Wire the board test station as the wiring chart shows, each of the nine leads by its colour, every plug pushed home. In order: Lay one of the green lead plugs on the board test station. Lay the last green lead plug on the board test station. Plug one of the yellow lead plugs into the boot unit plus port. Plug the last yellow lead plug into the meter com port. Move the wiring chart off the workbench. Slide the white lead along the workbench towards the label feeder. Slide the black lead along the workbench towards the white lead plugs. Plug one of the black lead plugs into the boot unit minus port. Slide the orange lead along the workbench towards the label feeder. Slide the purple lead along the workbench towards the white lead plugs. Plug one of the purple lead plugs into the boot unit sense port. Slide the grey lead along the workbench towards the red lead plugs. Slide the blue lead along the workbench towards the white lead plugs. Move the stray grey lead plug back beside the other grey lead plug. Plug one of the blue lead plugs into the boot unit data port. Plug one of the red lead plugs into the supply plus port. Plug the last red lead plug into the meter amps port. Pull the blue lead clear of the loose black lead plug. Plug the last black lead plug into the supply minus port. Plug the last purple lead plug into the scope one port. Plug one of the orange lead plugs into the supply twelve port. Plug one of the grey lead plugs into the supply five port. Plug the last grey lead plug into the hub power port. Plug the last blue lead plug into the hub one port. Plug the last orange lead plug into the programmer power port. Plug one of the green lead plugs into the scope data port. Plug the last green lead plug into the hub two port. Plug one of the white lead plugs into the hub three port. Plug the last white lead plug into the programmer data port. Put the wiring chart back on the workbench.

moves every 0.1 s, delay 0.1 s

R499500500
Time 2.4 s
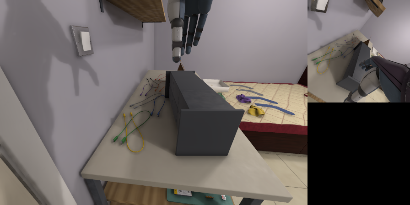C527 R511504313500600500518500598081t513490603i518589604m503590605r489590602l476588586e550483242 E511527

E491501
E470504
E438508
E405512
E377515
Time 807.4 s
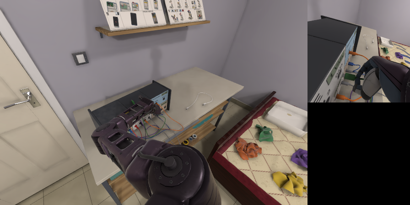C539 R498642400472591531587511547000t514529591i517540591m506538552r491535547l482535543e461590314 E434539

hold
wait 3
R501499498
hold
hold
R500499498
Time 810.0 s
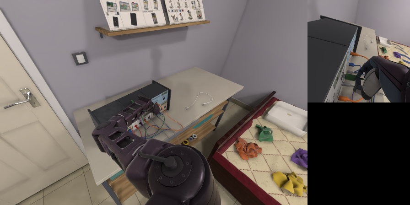C539 R496642402472591531588511546000t512529590i516540591m506538552r491535547l482535543e461589316 E434539

hold
R497499500
R496500501
R495500502
R495500503
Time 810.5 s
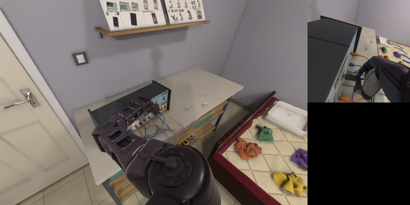C539 R496642403472591531588511546000t512530590i516541591m506538552r491535547l482535543e461589316 E434539

R494499503
R494499503
hold
hold
R493500501
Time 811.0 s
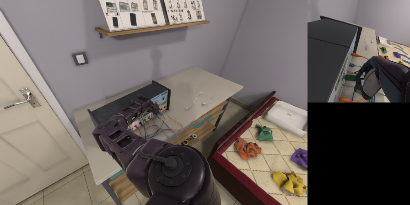C539 R496642403473591531588511546000t511530590i516541591m506538552r491535547l482535543e461588317 E434539

R492500501
R492499500
R492499500
hold
R492500501
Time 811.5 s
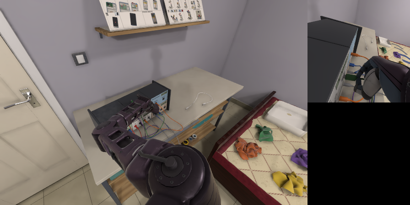C539 R495642403473591531588511546000t511530590i516541591m506538552r491535547l482535543e460588316 E434539

hold
hold
hold
R491500502
R490500502
hold
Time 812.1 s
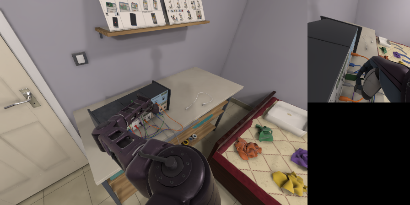C539 R495642403473591531588511545000t511530590i516541591m506538552r491535547l482535543e460588316 E434539

R489500503
R488500503
hold
hold
R492500502
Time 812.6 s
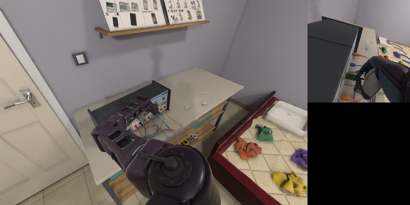C539 R494642403473591531588511545000t512530590i516541591m506538552r491535547l482535543e460588316 E434539

hold
hold
R494500501t505517490i504484487m500500501
R496500500t504508495i501495494m500500503r500499502l501499502
Rt503498500i499508500m500500506r500499505l501499505
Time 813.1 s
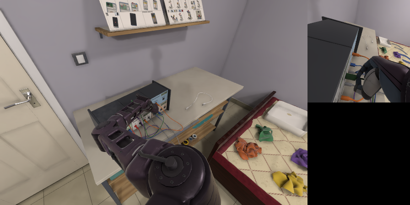C539 R494642403472591531588511546000t512530590i517542591m506538554r491535548l482534543e460588316 E434539

R496500500t503493502i499513501m500499506r500499507l501499506
Rt502492502i497513501m500500505
Rt503491502m500499504r500499504l500500503
Ri499503500r500500501
R501491495t504492501m500499502r500500501e495493500
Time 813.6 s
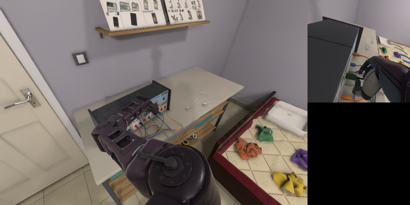C539 R494642403472591531588511546008t512526590i515556591m506537561r491534555l482533550e461588316 E434539

R508475486501502500500
R511460481503505499500t501500500
R507451483504508498500t499503500
R499449489505511497500
R493448495506512496500
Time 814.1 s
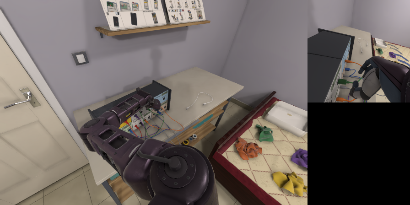C539 R497623397477590538592507538012t515522591i515556592m506536562r491534556l482533550e453579312 E434539

R489448498506512496500
R488449498505511497500
R491459498504508497500
R496478499
R499493499
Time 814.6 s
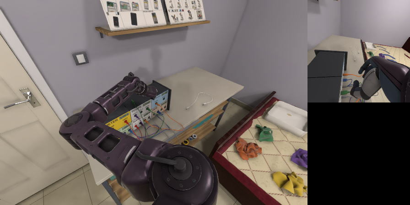C539 R493603397489587547597500524011t515522591i515556592m506536562r491534556l482533550e448571308 E434539

hold
hold
B500499501
B500494511
B500485527
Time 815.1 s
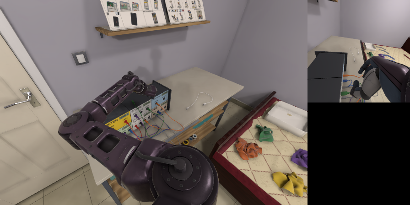C539 R493603397489587547597500524011t515523591i515556592m506536562r491534556l482533550e448571308 E434539

Rl500499500 B501476545
B502470556
B502468560
B501470555
B501477543
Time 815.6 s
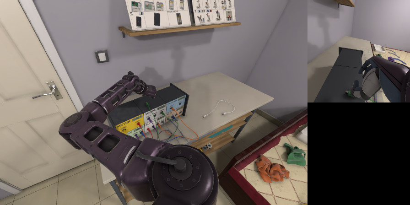C539 R493603397488588547597500524011t515523591i515556592m506536562r491534556l482532550e449571308 E434539

B500486525
hold
hold
hold
hold
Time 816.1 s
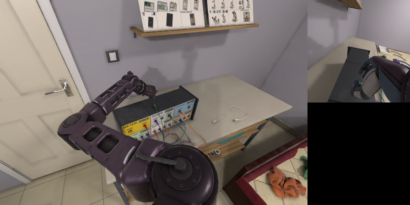C539 R493603397489587547597500524011t515523591i515556592m506536562r491534556l482532550e447571308 E434539

hold
hold
hold
R500499498
hold
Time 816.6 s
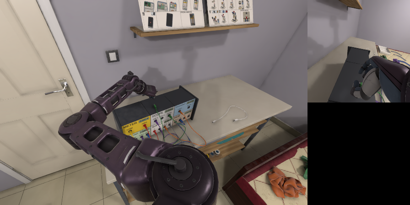C539 R493603397489588547597500524011t515523591i515556592m506536562r491534556l482532550e448571308 E434539

hold
hold
R506500493510500503500
R513500486519500505500
R521501477524500506500
R526502473519501504500
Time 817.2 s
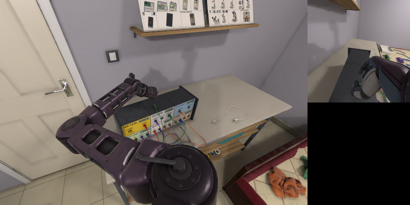C539 R495603395485581557597501524011t515523591i515556592m506536562r491534556l482532550e446573304 E434539

R525508476501501500500
R519515483483501495500
R510524492477500495500
R504527497482500496500
R501519498
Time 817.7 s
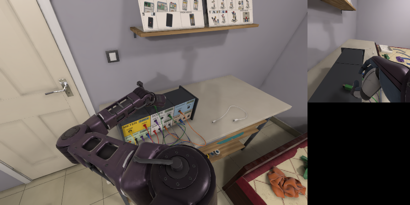C539 R505611386487584552597500523011t515523591i515556592m506536562r491534556l482532550e447578304 E434539

R500508498497500499500
hold
hold
hold
R497505507501498500500
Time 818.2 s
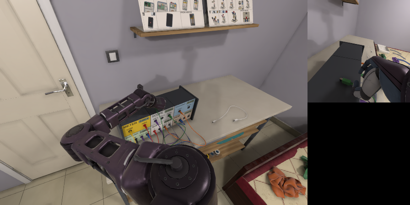C539 R505614386488587548597500523011t515523591i515556592m506536562r491534556l482532550e448579304 E434539

R495511513503495501500
R495516513503494501500
R498516507503495501500
R499514501
R500511499
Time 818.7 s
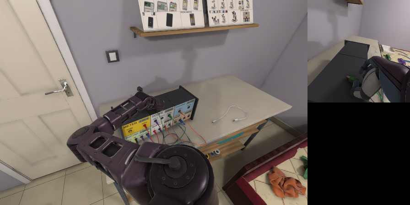C539 R503620391484585550595500530011t515523591i515556592m506536562r491534556l482532550e450584304 E434539

R500506499
hold
R500500499500499500500
hold
R500499498
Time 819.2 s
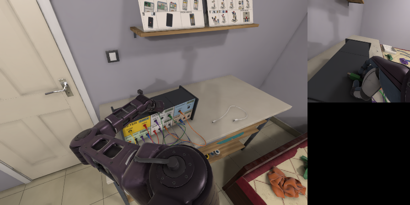C539 R503623391484585550595500531011t515523591i515556592m506536562r491534556l482532550e451585304 E434539

hold
Rt500505500i500495500
hold
Ri501495500
Ri501495500
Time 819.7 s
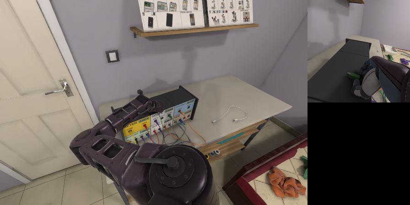C539 R503623391484585550595500531005t515527591i515552592m506536562r491534556l482532550e451585304 E434539

Rt500501500i501495500
Rt499496500i500495500
Ri500495500
Rt500503498i500497498
Rt501513494i502491493m500500498r500500498l501500498
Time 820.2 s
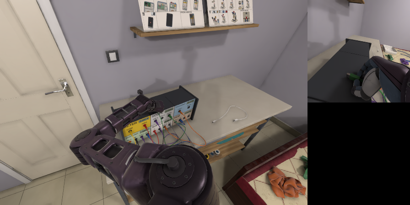C539 R503623391484585550595500531004t514525591i516545592m506536562r491534556l482532550e451585304 E434539

Rt503520490i504486489m500500497
Rt503519490i504485488r500500497
Ri503483488m500500497l501500498
Rt503519489m500500497r500500498
Ri504483487r500500498l500500498
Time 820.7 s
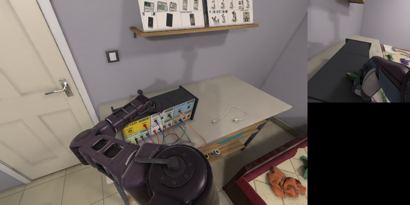C539 R503623391484585550595500531000t514528591i516545592m506536558r491534552l483532547e451585304 E434539

Rm500500497r500500498l500500498
R500496498
R501478494m500500497r500500498l500500498
R501459487
R501454473
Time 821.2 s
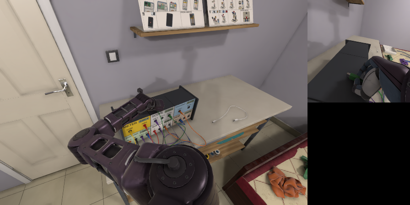C539 R503618390484585550595500531000t514528591i516545592m506536554r492534550l482533545e450584304 E434539

R502461459m500501499r500501498l500501499
R503468450
R503473450e487495473
R502483466e493500482
hold
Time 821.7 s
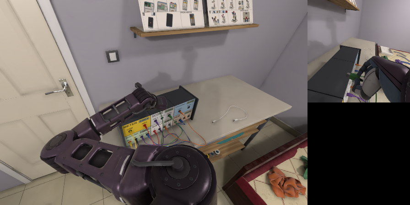C539 R504601370483585550595500531001t514528591i516545592m506537553r492534548l482534544e442576295 E434539

hold
hold
hold
hold
B497496500
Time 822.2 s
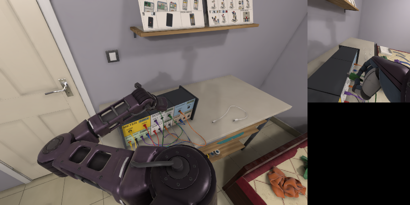C539 R504600369483585550595500531001t514528591i516545592m506537553r492534548l482534544e442577293 E434539

B492487500
B485478500
B479469500
B474461501
B470455501
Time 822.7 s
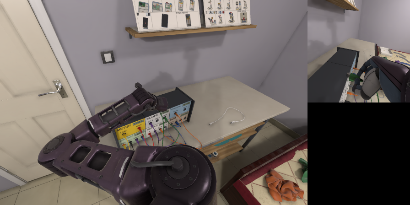C539 R505600369484585550595500531001t514528591i516545592m506537553r492534548l482534544e441577292 E434539

B467450501
B464446500
B462443500
B461442501
B462442501
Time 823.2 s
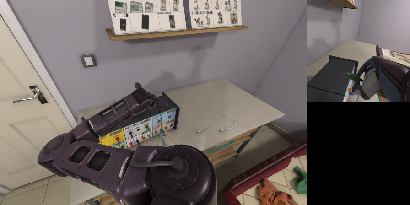C539 R505600369484585550595500531001t514528591i516545592m506537553r492534548l482534544e439577291 E434539

B464445501
B466449500
B469454500
B474461500
B479469501
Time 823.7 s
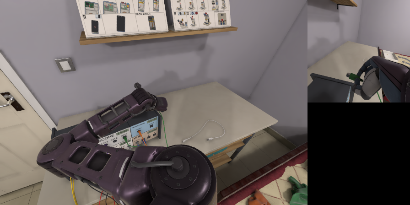C539 R504600368483585550595500531001t514528591i516545592m506537553r492534548l482534544e441577292 E434539

B485477501
B491485500
hold
hold
hold
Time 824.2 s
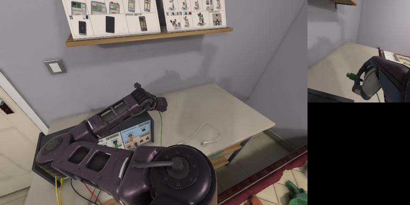C539 R504600368483585550595500531001t514528591i516545592m506537553r492534548l482534544e441576292 E434539

hold
hold
hold
hold
hold
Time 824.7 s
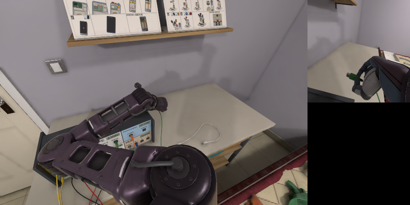C539 R504600369483585550595500531001t514528591i516545592m506537553r492534548l482534544e442577293 E434539

R502502497500500501500
R513515491497499508500
R526528484494498516500e514501533
R535536480492497521500e522488552
R535538479491496524500e531475565
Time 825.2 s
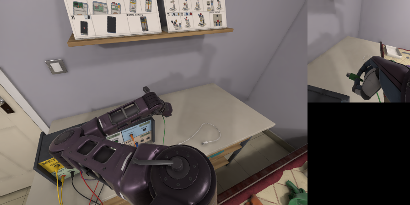C539 R512610364468584544593519533000t514528591i516545592m506537553r492534548l482534544e447576304 E434539

R530542478489496526500e543469571
R522544477488496527500e557464571
R510546476487496528500e565464563
R498547476486495529500e568470552
R486546479486495528500e568479539
